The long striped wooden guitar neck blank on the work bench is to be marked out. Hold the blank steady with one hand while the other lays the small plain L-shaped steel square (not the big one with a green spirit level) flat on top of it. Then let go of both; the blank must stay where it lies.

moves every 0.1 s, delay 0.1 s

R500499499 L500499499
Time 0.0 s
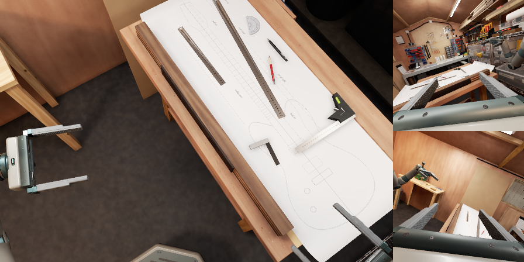C569 R568684261435507575571473564128e594758186 L428690309597513522521508403128e342751252

R499503500499500500500 L508503501500500501500
R498508502498501499500 L522509504499499502500
R497514504496502499500 L539516508498499504500
R497519506495502499496 L552521512497498506493
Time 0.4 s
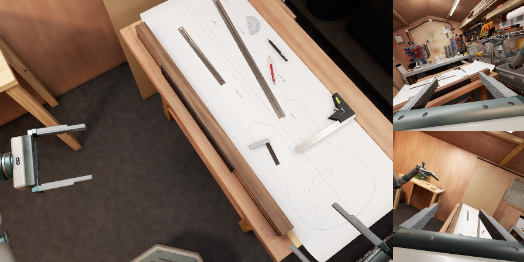C569 R568686262435509576572473564128e594758186 L432692310596515522522507403128e342751253

R497524508493503498500 L559522514497498507500
R497528509492503498494 L562523514496497508490e528499541
R496530510491504497500 L564523514496497509500e536500545
R496530509490504498493 L564523514496497510489e544501547
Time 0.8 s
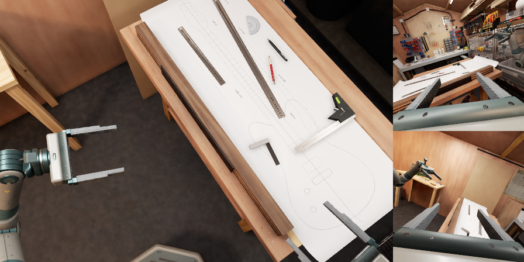C569 R567694265438516577573477564118e592760184 L452700315594524524523505403111e348751262

R496530509490504497500 L564523514496497510500
R496530509490504497494 L564523514496497510489
R497529508490504497500 L564523514496496510500
R497528508490504497493 L564522515495496510489
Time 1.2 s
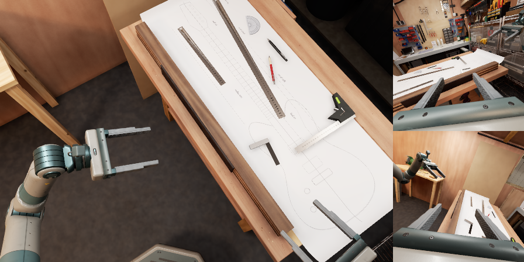C569 R566704269442526577576483563105e590761180 L473708319590535525526504403089e364751277

R497528508490504497500 L563522515495496511500
R496528508490504497494 L563522515495497511489
R496528508489504498500 L563523514495497511500
R496527508489504497494 L563523514496497510489
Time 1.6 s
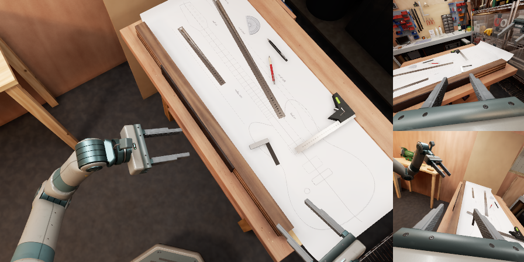C569 R565714272446537576578488561092e589761178 L495716324584547526529502404067e385750289

R496527508490505497500 L563524514496497510500e565492519
R495528509490505497496 L562525514496496510493e565491515
R494529509490504497500 L562525514495496510500e563489512
R494529510490504497500 L561526514496497510500e560486509
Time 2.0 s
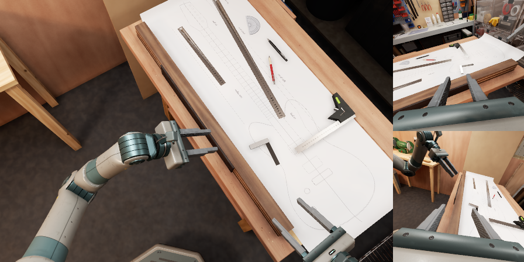C569 R564724275451547573581493558082e590761177 L516724328577558526532501405049e406747295

R493529510490504497500 L561527515496497509500
R493529510490504498500 L560529514496497509500
R492527510491503498500 L558532514496497508500
R493525510493503498500e496505509 L556535514497497508500
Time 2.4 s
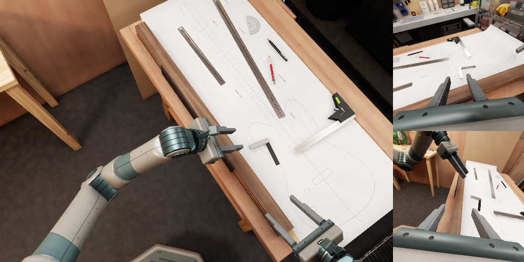C569 R563734279456557569583498555082e590761178 L537733333569568526535500406049e425743297

R493521509495502498500e494506508 L549537513498498506500
R493517508 L540535511
R495511505 L526527508
L513516504
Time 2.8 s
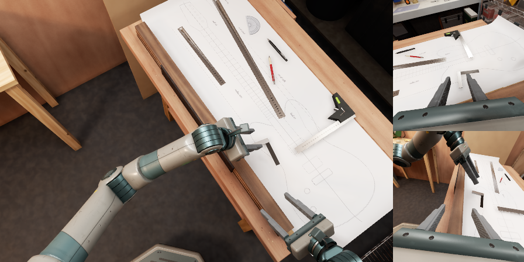C569 R561741282458561567584500553082e588762180 L553745337564573525537500407049e440739296

R498501500 L504507501
hold
hold
R499499500
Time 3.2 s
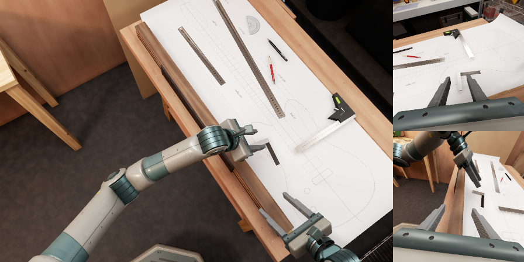C569 R560742283458561567584500553082e587763180 L556749337564572526537500407049e442739295

L499499500
hold
hold
L499498499
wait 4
R498498498 L498498499
R497498498
L498498498
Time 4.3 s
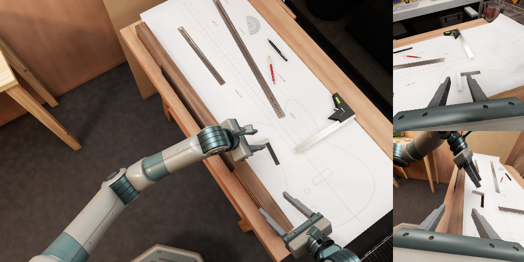C569 R560742283458561567585500553082e587763180 L556749337564572526537500407049e442739295

L498498499
hold
hold
R495505505 L504506502500500500496
R491512510 L509514504
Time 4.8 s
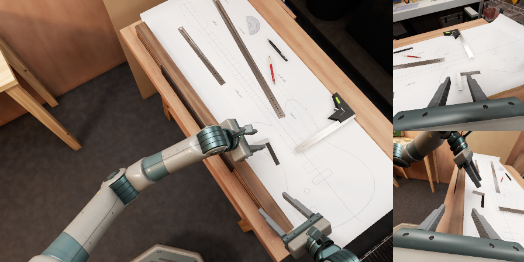C569 R560742283458561567585500553082e587763180 L556748337564572526537500407049e442739295

R487520517 L514523506
R486524519 L515528507
R487526518 L513529506500500500500
R489525513500501500482 L509528505500500500489e509506491
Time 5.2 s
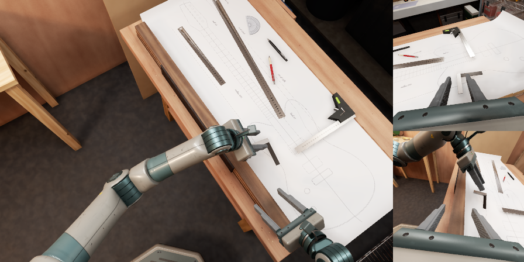C569 R557748287458561567584500554082e583766182 L560755339564573525537500407045e444740293

R492522508 L505523503
R495517504 L502517501
R497511501 L500510499
hold
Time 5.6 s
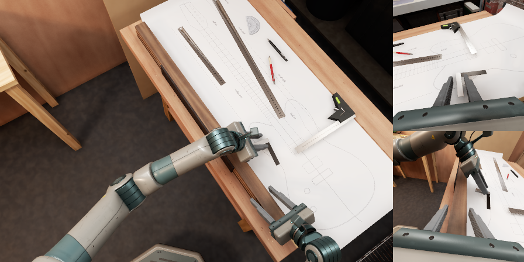C569 R554756291458561567585500553064e578769182 L562763340564573525537500407034e446742291

hold
R499499499500500500460 L499499499500500500466
R499499499500500500460
R499499499500500500460
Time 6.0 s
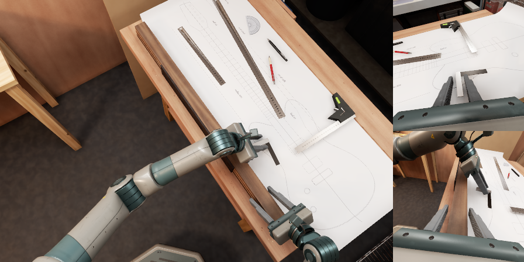C569 R554757291458561567585500553050e577769181 L563765340564573525537500407033e446743290

R499499499500500500490
R499499499500500500490
R499499499500500500490
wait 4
L498486500
L495473500
L488456501
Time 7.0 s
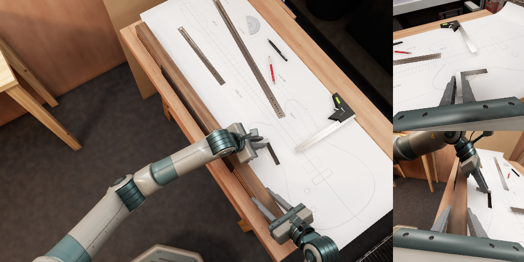C569 R554757291458561567585500553046e577769181 L563764340564573525537500407016e446742290

L479448502
L467448503
L456454505e475491516
L446465507499499500500
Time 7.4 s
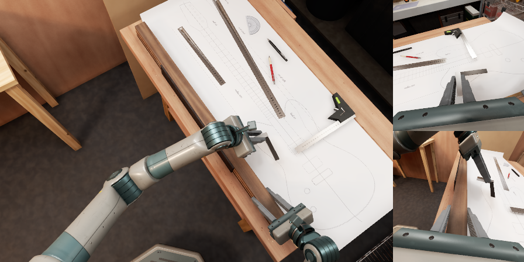C569 R554757291458561567585500553046e577769181 L557749341564573525537500407016e443737296

L440475507
L436487508
L436497507
L444506506500500500500
